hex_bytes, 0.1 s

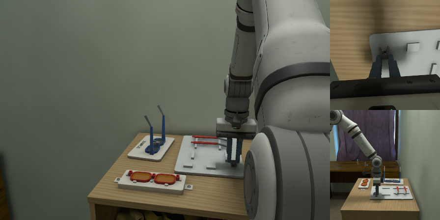R 207 370 760, 0 100 0, -99 0 15, 14. Base. Camera 1310, 0 27 96, 100 0 0

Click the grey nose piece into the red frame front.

81F845775800800800FFD800800800
